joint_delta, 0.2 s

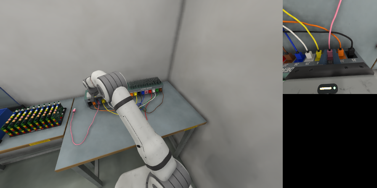R joints -25 47 72 -5 52 28, 694 284 48, 17 0 -99, -1 100 0, 17. Torso joints 402. Base. Camera 6 125 644, 74 -23 -64, -30 -96 0

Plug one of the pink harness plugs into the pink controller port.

R500499503500499500510
